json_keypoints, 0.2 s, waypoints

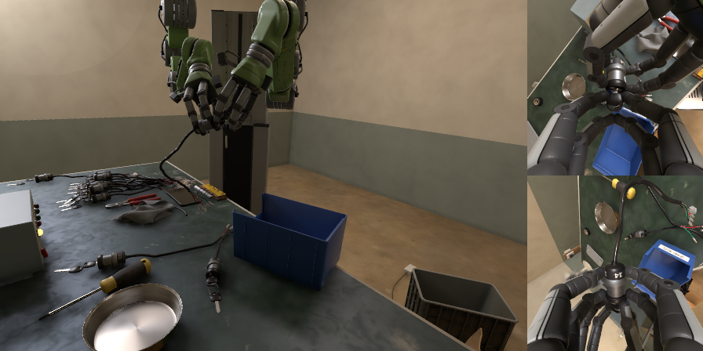R 539 37 319, 69 29 -66, -72 24 -65, 23, tips 19 -19 146, 18 20 146, -18 22 145, -18 -21 146. L 544 90 325, 20 -40 -89, -97 7 -25, 15, tips 18 15 145, 18 -16 147, -18 -5 145, -18 4 145. Camera 1193 239 416, -95 -9 -31, -10 99 5
{"right": {"points": [455.5, 2.3, 398.2, 554.1, 32.2, 333.1, 523.1, 42.7, 305.1], "thumb": [18.5, -19.4, 146.3], "index": [18.4, 19.7, 146.0], "middle": [-18.4, 22.0, 145.4], "ring": [-18.4, -20.9, 146.5]}, "left": {"points": [519.7, 138.6, 432.5, 526.5, 91.3, 321.0, 560.7, 88.7, 329.9], "thumb": [18.4, 15.1, 145.1], "index": [18.4, -16.4, 146.6], "middle": [-18.4, -5.0, 145.3], "ring": [-18.4, 4.1, 145.2]}}

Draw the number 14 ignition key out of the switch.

{"right": {"points": [455.5, 2.3, 398.4, 549.0, 33.9, 328.6, 528.5, 40.8, 310.1], "thumb": [18.5, -7.7, 142.1], "index": [18.4, 3.0, 139.5], "middle": [-18.4, 6.3, 139.7], "ring": [-18.4, -5.1, 141.4]}, "left": {"points": [519.0, 139.0, 432.8, 532.6, 91.1, 323.1, 552.9, 89.5, 328.3], "thumb": [18.4, -12.0, 129.6], "index": [18.4, 26.1, 118.4], "middle": [-18.4, 32.0, 116.3], "ring": [-18.4, -33.4, 115.4]}}
